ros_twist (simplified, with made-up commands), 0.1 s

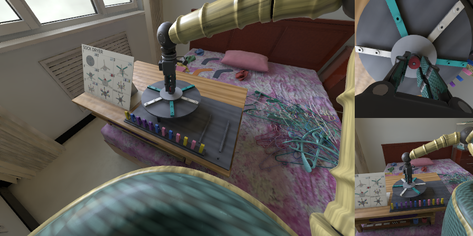R 610 267 151, 0 0 -100, -96 -29 0, 27. Camera 122 29 524, 60 25 -76, 38 -93 0

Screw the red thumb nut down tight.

twist: {linear: {x: 0.000, y: -0.001, z: -0.010}, angular: {x: 0.00, y: 0.00, z: 1.10}}
gripper: {position: 0.039}
